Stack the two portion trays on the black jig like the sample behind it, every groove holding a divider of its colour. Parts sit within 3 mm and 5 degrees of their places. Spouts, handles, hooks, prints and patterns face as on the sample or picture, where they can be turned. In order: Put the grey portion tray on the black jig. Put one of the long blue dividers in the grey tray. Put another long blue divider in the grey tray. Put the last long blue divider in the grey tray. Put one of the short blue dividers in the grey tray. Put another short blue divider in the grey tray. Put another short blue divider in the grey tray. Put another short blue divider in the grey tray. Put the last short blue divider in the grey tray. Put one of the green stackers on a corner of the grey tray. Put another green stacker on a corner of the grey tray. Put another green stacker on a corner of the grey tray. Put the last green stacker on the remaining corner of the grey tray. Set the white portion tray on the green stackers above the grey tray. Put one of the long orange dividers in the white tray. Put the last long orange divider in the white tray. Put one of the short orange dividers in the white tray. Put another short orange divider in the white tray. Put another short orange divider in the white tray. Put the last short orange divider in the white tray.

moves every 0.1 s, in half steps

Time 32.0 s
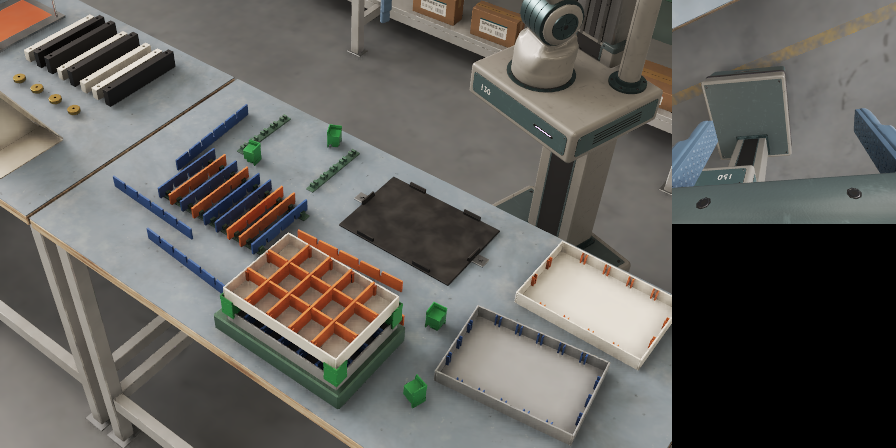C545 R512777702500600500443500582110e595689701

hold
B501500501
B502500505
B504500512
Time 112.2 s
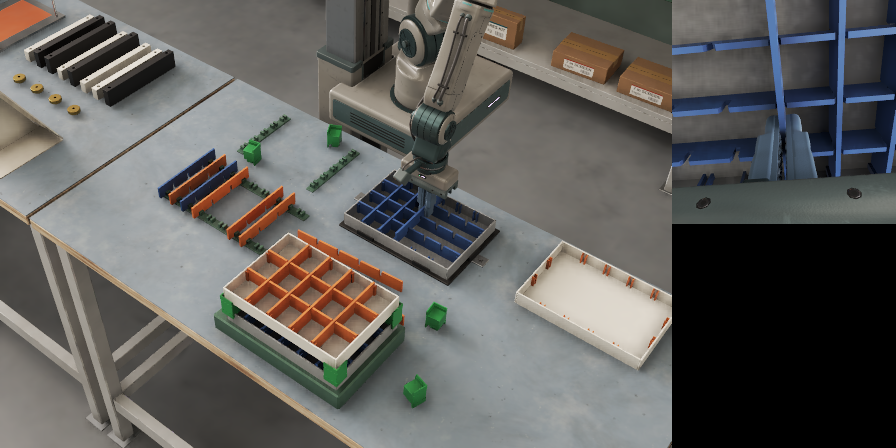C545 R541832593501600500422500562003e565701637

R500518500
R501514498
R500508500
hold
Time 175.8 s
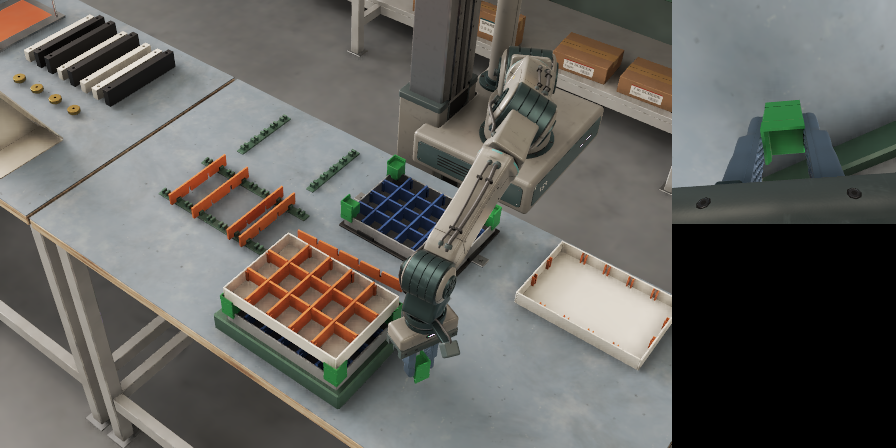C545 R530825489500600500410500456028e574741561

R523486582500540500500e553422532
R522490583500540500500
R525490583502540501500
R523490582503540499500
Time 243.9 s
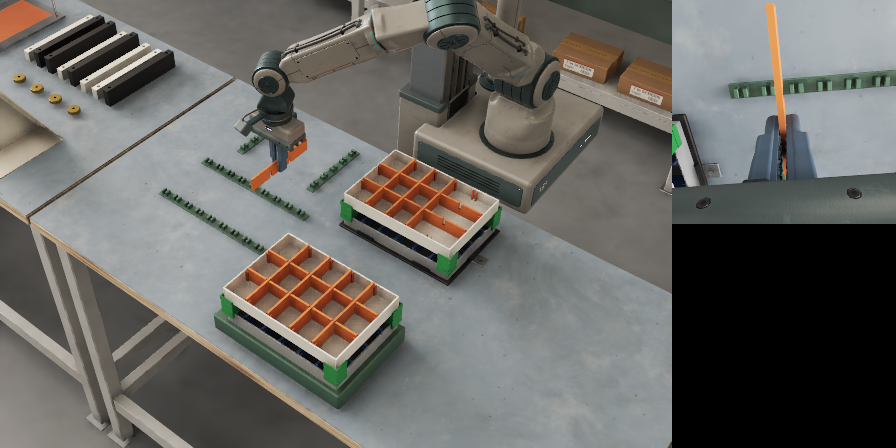C545 R467813606501600499422502562003e544716597

R608488461
R607488463
R606488460
R606488460
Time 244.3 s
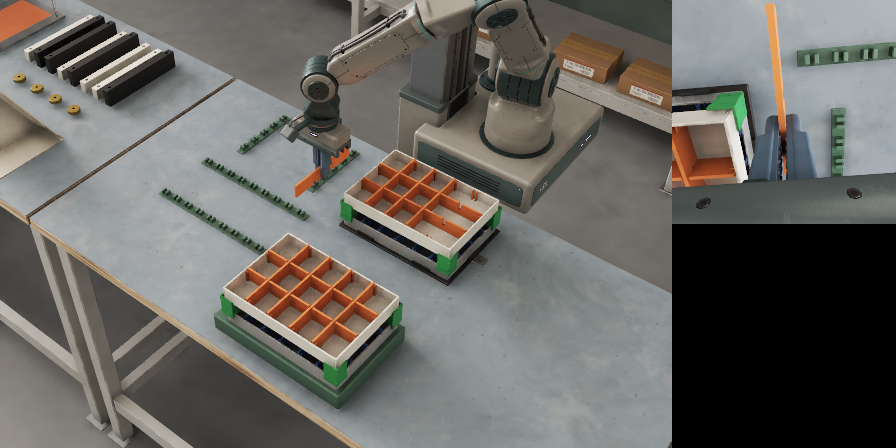C545 R489811598501600499422501562003e563705598

R608488461
R608490461
R608490461e581468531
R606488460
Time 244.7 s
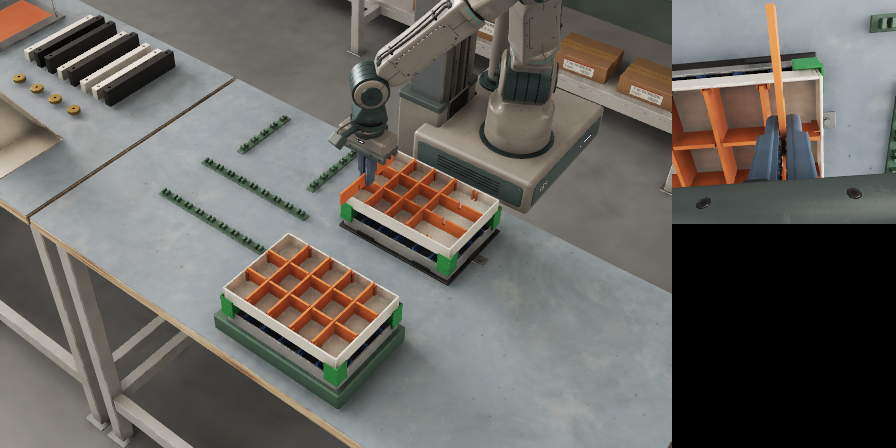C545 R512808590501600499422501562003e580697604

R608488461
R606488460
R606490460
R603490461
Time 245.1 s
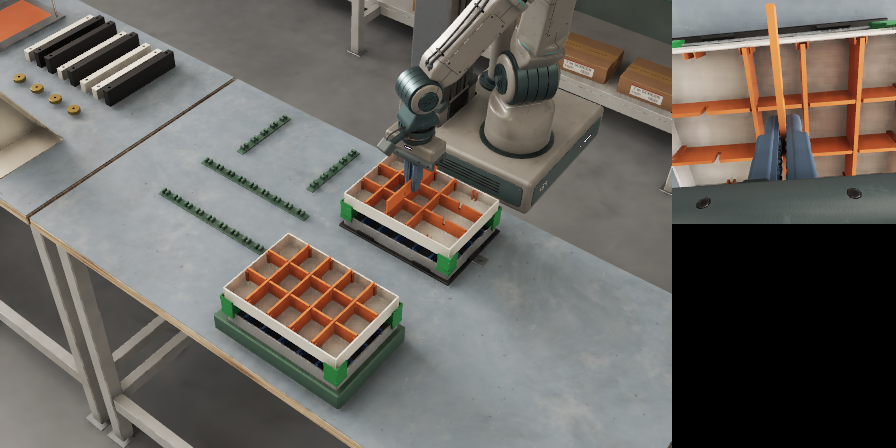C545 R534806583501600500422501562003e593691615

R594492465
R572504474
R550518481
R528526490
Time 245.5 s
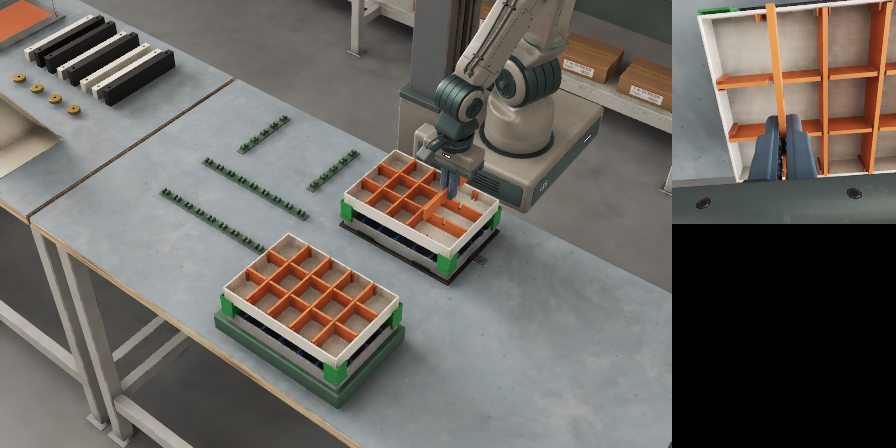C545 R550807578501600500422501562003e597689622

R512522495
R501516498500500500500
hold
R500502500
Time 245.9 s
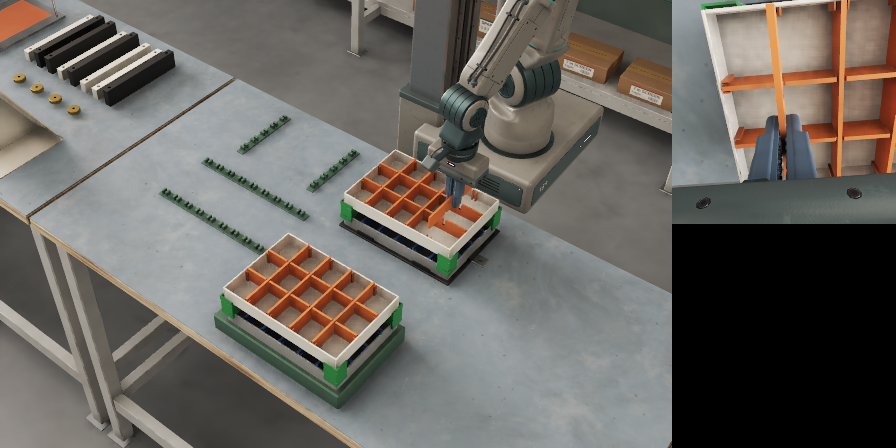C545 R551810577501600500422501562003e599690618

hold
hold
hold
R500506500
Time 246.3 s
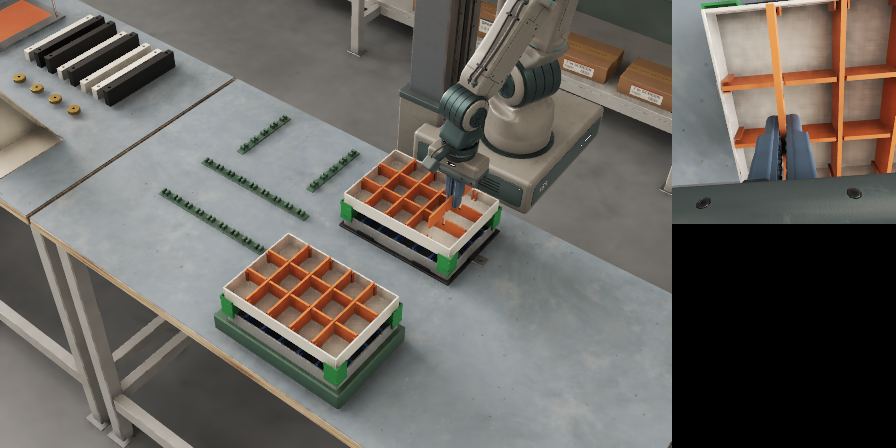C545 R551810577501600500422501562003e599690619

R500514500
R500518500502500501500
R501516498
R500516500
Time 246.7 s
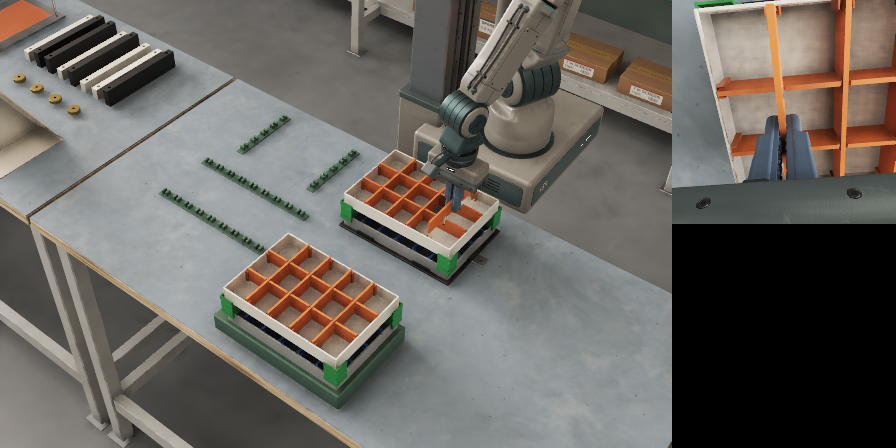C545 R551814577500600501422500562003e599692615

R500516500
R500520500
R500522500
R499524502e500512473
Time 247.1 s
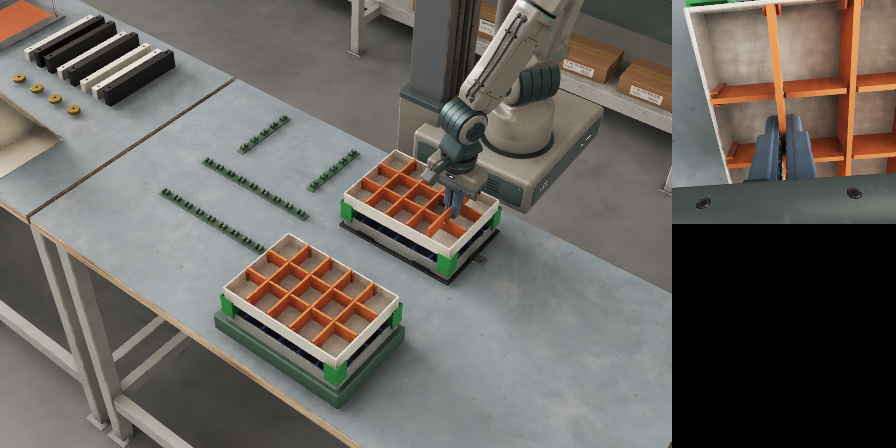C545 R551817577500600501422500562003e599693610

R500522500e500512473
R501518498
R503514499
hold
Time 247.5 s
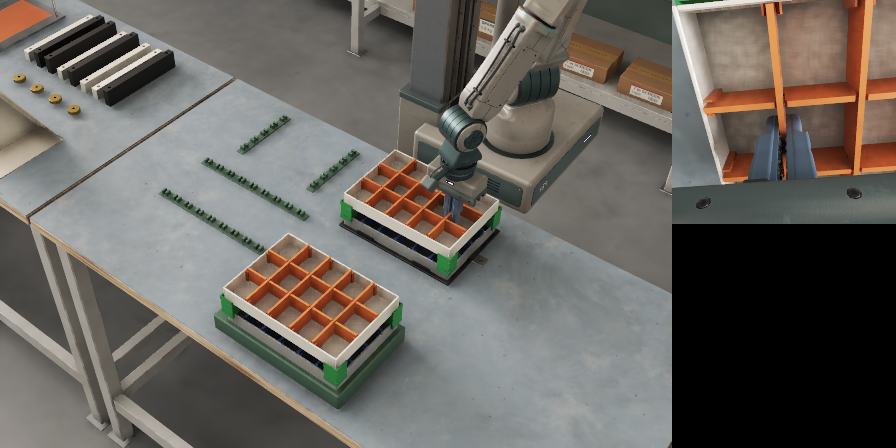C545 R552822577501600501422500562003e599695606

R500502500
hold
hold
R500500500500500500517
hold
